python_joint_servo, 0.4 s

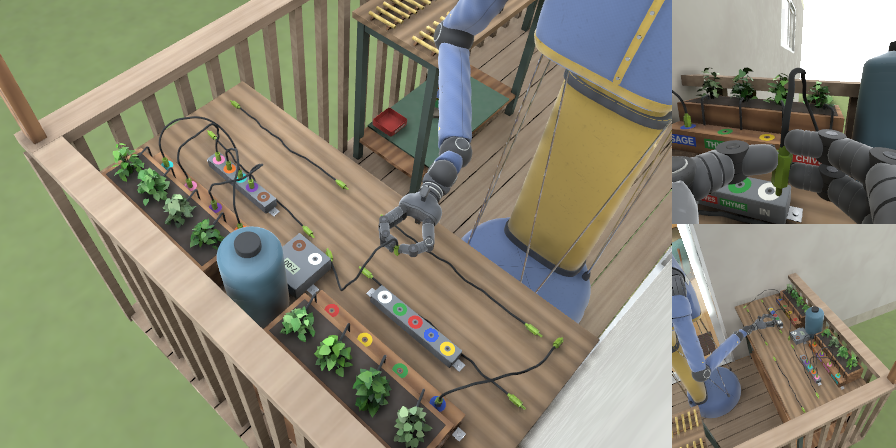R joints -7 28 -37 110 27 -8 108, 707 -121 964, 97 23 -6, 23 -97 -3, 5, tips 0 -16 158, 15 10 160, -15 14 160. Torso joints 943. Base. Camera 1377 341 2195, -41 -41 -81, -70 71 0
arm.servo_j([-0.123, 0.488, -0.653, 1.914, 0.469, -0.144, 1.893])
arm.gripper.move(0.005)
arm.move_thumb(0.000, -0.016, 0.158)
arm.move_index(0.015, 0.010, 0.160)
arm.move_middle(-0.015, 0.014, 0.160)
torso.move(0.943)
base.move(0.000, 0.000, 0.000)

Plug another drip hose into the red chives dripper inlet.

arm.servo_j([0.016, 0.371, -0.617, 1.713, 0.511, -0.116, 1.890])
arm.gripper.move(0.000)
arm.move_thumb(0.000, 0.006, 0.143)
arm.move_index(0.015, -0.010, 0.148)
arm.move_middle(-0.015, -0.006, 0.149)
torso.move(0.942)
